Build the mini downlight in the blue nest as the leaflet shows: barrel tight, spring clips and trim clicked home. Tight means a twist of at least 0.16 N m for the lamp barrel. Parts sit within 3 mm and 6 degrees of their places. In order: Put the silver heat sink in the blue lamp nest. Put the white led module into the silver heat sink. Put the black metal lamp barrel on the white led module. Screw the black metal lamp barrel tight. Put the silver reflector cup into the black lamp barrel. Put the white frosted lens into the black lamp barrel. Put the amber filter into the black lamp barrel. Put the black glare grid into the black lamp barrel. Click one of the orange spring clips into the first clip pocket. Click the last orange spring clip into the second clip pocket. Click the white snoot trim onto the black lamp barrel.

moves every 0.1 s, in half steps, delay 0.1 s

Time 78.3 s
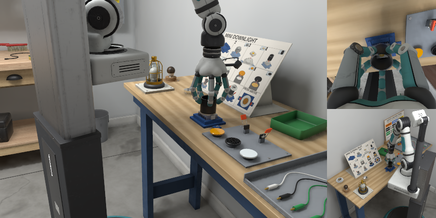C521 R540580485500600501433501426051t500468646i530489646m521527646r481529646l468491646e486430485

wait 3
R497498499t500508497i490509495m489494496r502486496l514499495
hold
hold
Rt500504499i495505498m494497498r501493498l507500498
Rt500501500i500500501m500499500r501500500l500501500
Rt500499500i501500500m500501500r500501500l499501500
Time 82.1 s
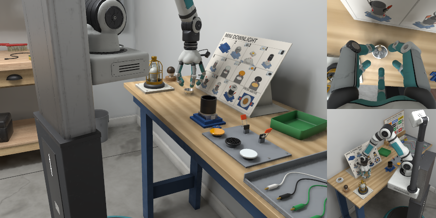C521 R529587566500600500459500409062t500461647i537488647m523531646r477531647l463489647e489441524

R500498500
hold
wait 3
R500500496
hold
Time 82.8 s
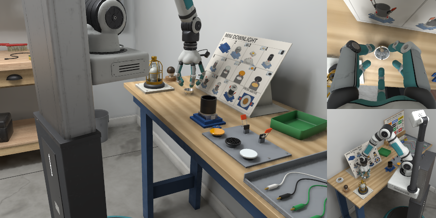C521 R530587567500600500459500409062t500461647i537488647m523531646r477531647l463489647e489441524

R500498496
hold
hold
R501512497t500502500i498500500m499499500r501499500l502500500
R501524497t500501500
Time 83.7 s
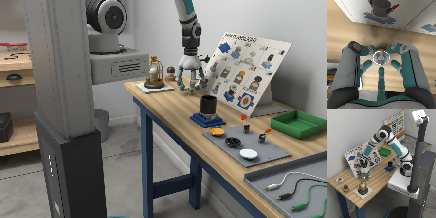C521 R530594566500600500459500409054t500465646i533489646m520528646r479528646l467489646e492445527

R499508498
hold
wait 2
Rt500504500i496501500m498498500r502497500l503501500
Rt500506500i495501500m497496500r503496500l505502500
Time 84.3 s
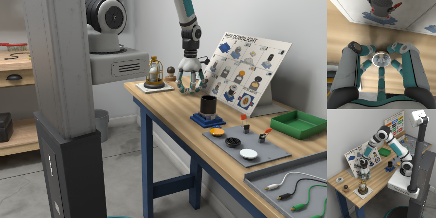C521 R530595567500600500459500409055t500464647i534489647m521528646r480529647l466489647e493446528

Rt500506500i495501500r503496500
Rt500506500i495501500m497496500r503496500l505502500
Rt500506500i495502500m497496500r503496500l505502500
Rt500501500i495502500m497496500r503496500l505502500
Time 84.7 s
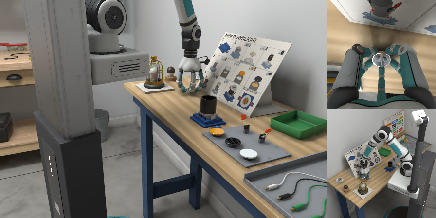C521 R530595567500600500459500409043t500471648i528491647m518525647r483525647l472491647e493446527

Rt500503499i497501499m499498499r502497499l503501499
Rt500507497i493502497m496494497r504493497l507502497
Ri492503496m495493496r505493496l508502496
Rt500507497
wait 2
R498486496
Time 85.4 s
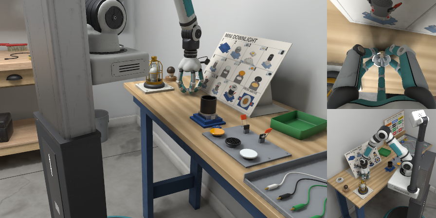C521 R530595567500600500459500409042t500472647i527491647m517524647r483524647l473491647e493446528

R499472494
R502458479
R503448459
R506440431
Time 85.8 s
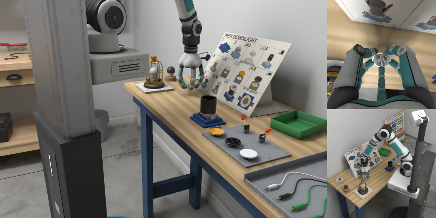C521 R530587563500600501459501409042t500472647i527491647m517524647r483524647l473491647e489440522

R508440404
R511444389
R513450384
R515454381
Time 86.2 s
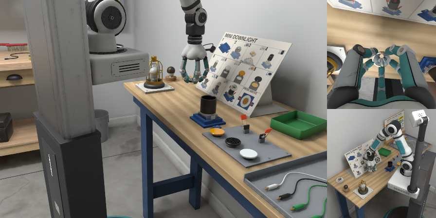C521 R533575540500600501459501409042t500472647i527491647m517524647r483524647l473491647e482431505

R517460380
R518466377
R517472375
R517482375
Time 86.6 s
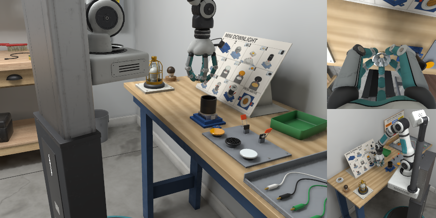C521 R537568514500600501459501409042t500472647i527491647m517524647r483524647l473491647e475427493

R514492377
R510500388i492502497m496493497l507503497
R508506404
R506512431
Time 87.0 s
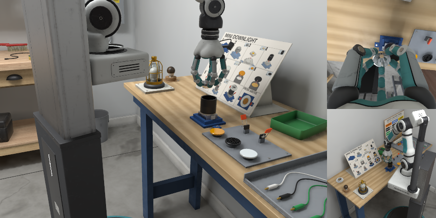C521 R539567491500600501459501409042t500472647i527491647m517524647r483524647l473492647e474426486

R504514456
R502510479497498499500
hold
hold
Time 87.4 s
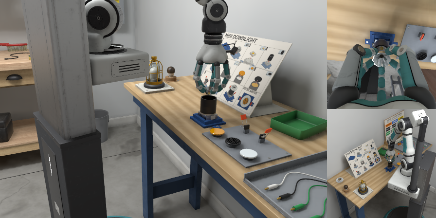C521 R540570485500600500460500408042t500472647i527491647m517524647r483524647l473492647e476427485

hold
hold
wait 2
R498500501
hold
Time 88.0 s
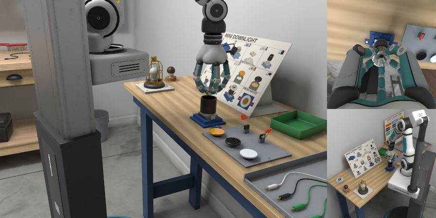C521 R539570485500600500460500408042t500472647i527491647m517524647r483524647l473492647e476427485

R500498500
hold
R500500500
R497512499
R497524499
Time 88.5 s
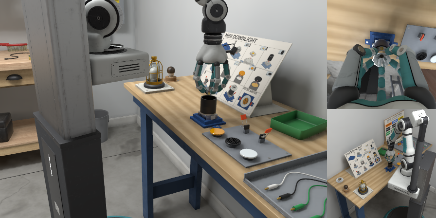C521 R539571485500600500460500408042t500472647i527491647m517524647r483524647l473492647e477427485

R499524498
R499518498
R499510498
hold
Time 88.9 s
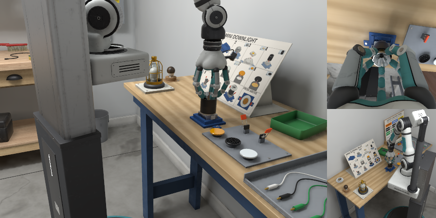C521 R539575485500600500460500408042t500472647i527491647m517524647r483524647l473492647e481429485

hold
Rt500504498i495502498m497495498r504495498l505501498
Rt500501499i498501499m499498499r501498499l502500499
Rt500499500i501500500m500501500r500501500l499500500
Rm500501500
Rm500501500r499501500l499500500
Rt500499500i501500500m501501500l499500500
Rt500497500i503499500m502502500r498502500l497499500
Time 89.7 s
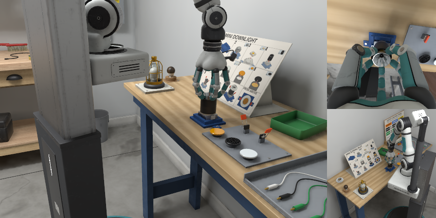C521 R539575485500600500460500408046t500470647i529491647m518526647r482526647l471491647e481429485

Rt500494500i505498500m503504500r497504500l495498500
Rm502503500r498503500l496498500
Rm501501500r499501500l498499500
hold
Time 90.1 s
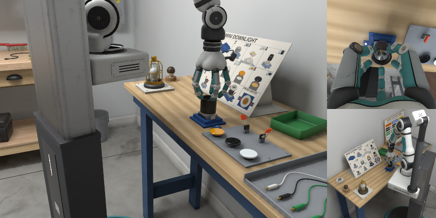C521 R539575485500600500460500408055t500465647i534489647m521529647r480529647l467489647e481429485

hold
R501492493m501500500r499500500l499500500
R502484486
R508480465
R514480445
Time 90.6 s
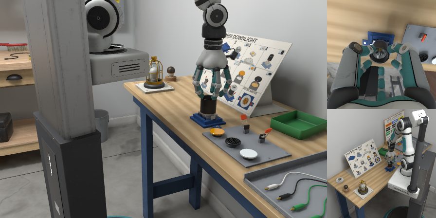C521 R540572482500600500460500408055t500465647i534489647m521529647r479529647l466489647e480428484

R521478422
R526480404
R528492394
R531508391
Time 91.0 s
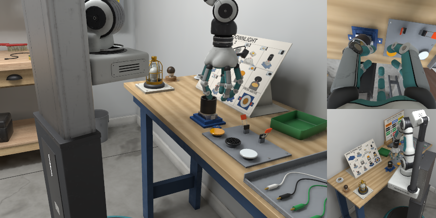C521 R546569462500600501460501408055t500465647i534489647m521529647r479529647l466489647e481429478

R534524392
R532532393
R529532392
R526528393
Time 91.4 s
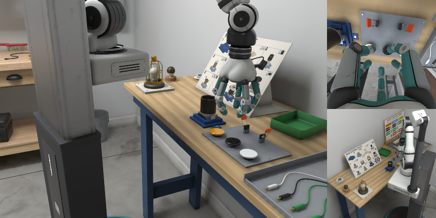C521 R553575439500600501460501408055t500465647i534489647m521529647r479529647l466489647e492435466

R522522404
R519516421
R513512443
R507508464
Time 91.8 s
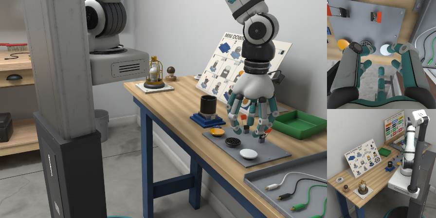C521 R557579421500600501460501408055t500465647i534489647m521529647r479529647l466489647e498442457

R503502483
hold
hold
hold
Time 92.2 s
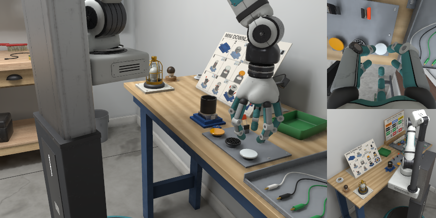C521 R558579419500600500460500408055t500465647i534489647m521529647r479529647l466489647e498443456

hold
hold
R496498502
R497498503
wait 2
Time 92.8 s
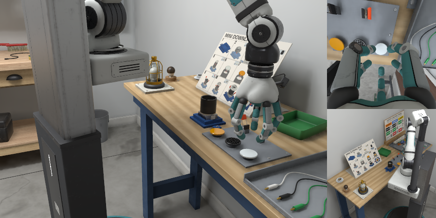C521 R558579419500600500460500408055t500465647i534489647m521529647r479529647l466489647e498443456

hold
R496514502
R494530501
R494544501
R496550502
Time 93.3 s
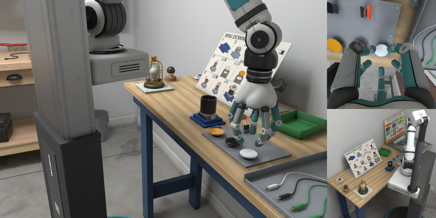C521 R557585419500600500460500408055t500465647i534489647m521529647r479529647l466489647e501445454

R496542502
R496530502
R498522501
R498516501
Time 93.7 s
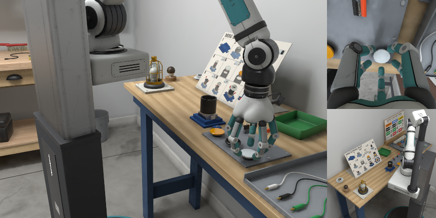C521 R557593419500600500460500408055t500465647i534489647m521529647r479529647l466489647e505449452

R498508501
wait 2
Rt500503500i497501500m498498500r502498500l502500500
Rt500506500i494502500m496496500r504495500l505501500
Rt500506500m496496500l505501500
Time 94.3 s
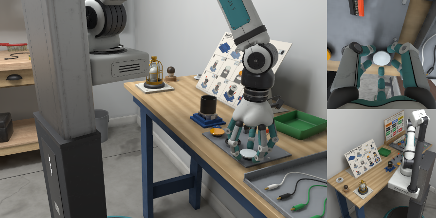C521 R557594419500600500460500408053t500466647i532489647m521528647r479528647l467489647e505450451

Rt500506500i494502500m496495500r504495500l505502500
Rt500506500i494502500m497495500r504495500l505502500
Rt500501499i499501499m499499499r501499499l505502499
Rt500503498i496501498m498497498r503497498l502501499
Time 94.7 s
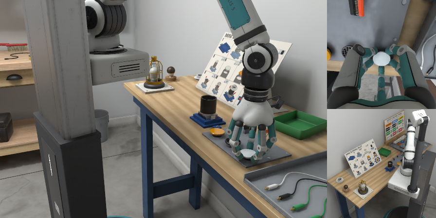C521 R557594419500600500460500408043t500471648i528491648m517524648r482524648l472491647e505450451

Rt500507497i492503496m495493496r506493496l506502497
Ri491503497r506492497l506502497
Rr505492497
hold
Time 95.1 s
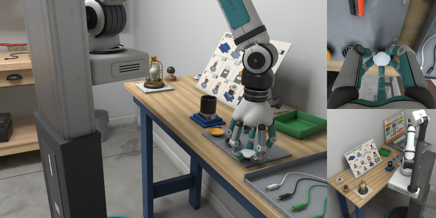C521 R557594419500600500460500408042t500472647i527491647m517524647r483524647l472491646e505450451

hold
R499486503l506502498
R497472508500502500500
R493460523
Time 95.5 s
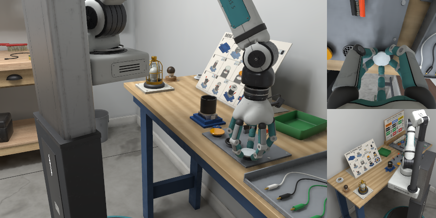C521 R557592420500600500459500409042t500472647i527491647m517524647r483524647l472491647e504448453

R486452546500504500500
R481448573
R476448595500506500500
R472452606500508500500
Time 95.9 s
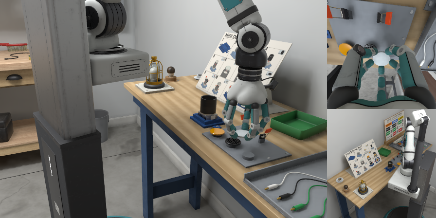C521 R553581434500600500457500410042t500472647i527491647m517524647r483524647l472491647e496439463

R472454610501508502500
R470456611501506502500
R468458612500506500500
R467468614502506499500
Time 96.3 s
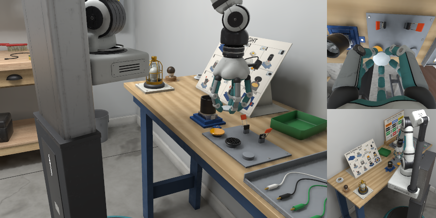C521 R547572458500600499452499412042t500472647i527491647m517524647r483524647l472491647e485430476

R467480614503504501500
R470490602
R476498586
R484504560
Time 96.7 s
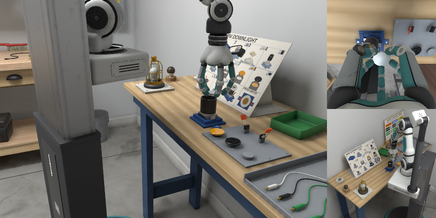C521 R541569480500600499450499413042t500472647i527491647m517524647r483524647l472491647e477427484

R491508537
R495506518
hold
hold
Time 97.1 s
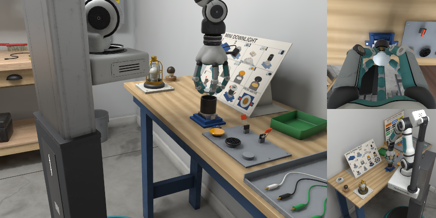C521 R539570486500600500450500413042t500472647i527491647m517524647r483524647l472491647e477427485

hold
hold
hold
R501500497
hold
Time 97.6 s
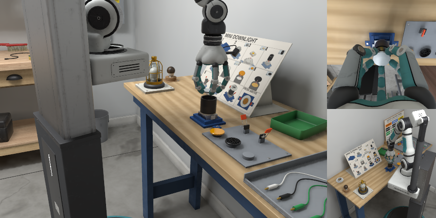C521 R540571485500600500450500413042t500472647i527491647m517524647r483524647l472491647e477427485

hold
hold
R497508499
R497518499
R497522499m496494498l507502497
